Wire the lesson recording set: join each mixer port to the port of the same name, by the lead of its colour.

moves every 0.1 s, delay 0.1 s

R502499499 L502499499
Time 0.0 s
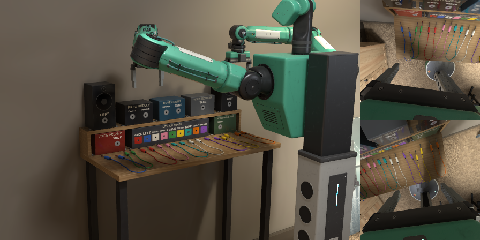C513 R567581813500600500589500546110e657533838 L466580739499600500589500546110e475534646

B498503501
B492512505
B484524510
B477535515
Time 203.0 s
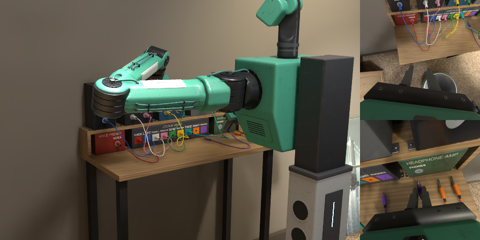C513 R559650848464577552582500557010e668584800 L472592700488588545597500525034e450564589

hold
hold
hold
R501498502494502495500
R500498504487503490500
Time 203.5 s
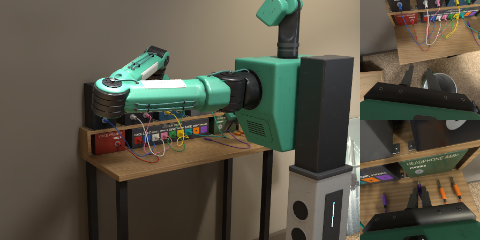C513 R559650848465578551583500556010e668584800 L472592700488588546597500525034e450564589

R498497506483503488500
R498496507482503489500
R497496508487502492500
R495497508494501496500
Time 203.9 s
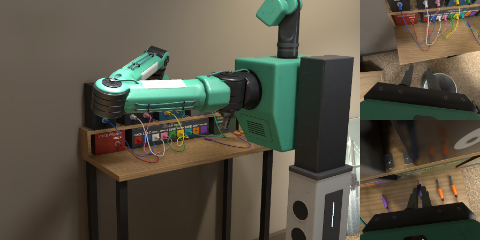C513 R558649851481593531585500553010e657580803 L472592700488588545597500525034e450564589

R495498508
R497499506
R499499503
hold
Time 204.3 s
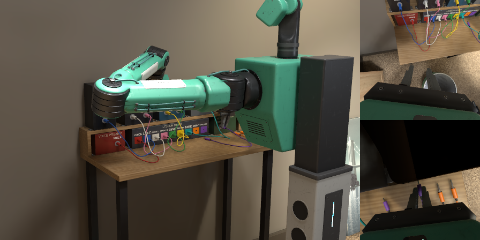C513 R556649854483594528585499552010e651580804 L472592700488588546597500525034e450564589

hold
R499499503
R497499505
R496499506
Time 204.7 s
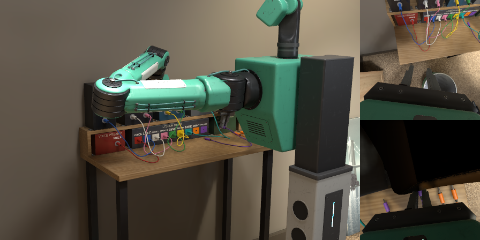C513 R555649855483594528585499552010e650580804 L472592700488588546597500525034e450564589

R496499507
R495499508
R494499510
R494498510
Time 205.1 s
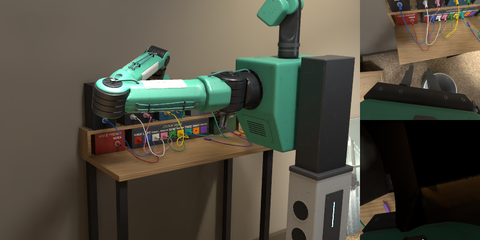C513 R555649856484595527585499552010e647581804 L473592699488588546597500525034e450564589

hold
hold
R499497503e498496501
R501497499
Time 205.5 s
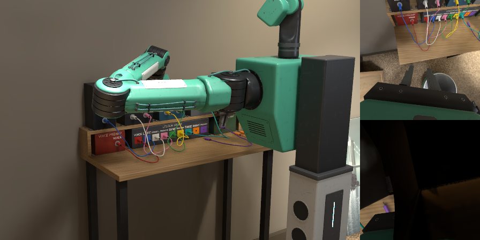C513 R554649857484595528585499552010e647581804 L472592700488588546597500525034e450564589

hold
R501497499
hold
R500497499
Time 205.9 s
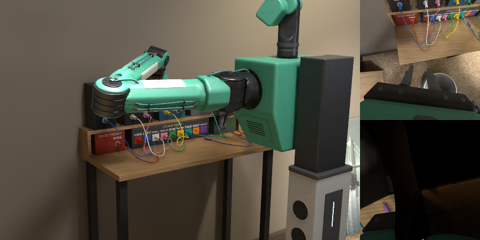C513 R554649857483594529585499552010e648580804 L472592700488588545597500525034e450564589

R500498499500500500522
hold
R501498499
hold
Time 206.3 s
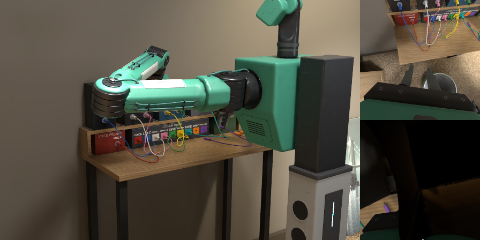C513 R554648857483594529585499552032e648580804 L472592700488588546597500525034e450564589

R502497499
R504485495
R506472489501500501500
R507463480502497503500
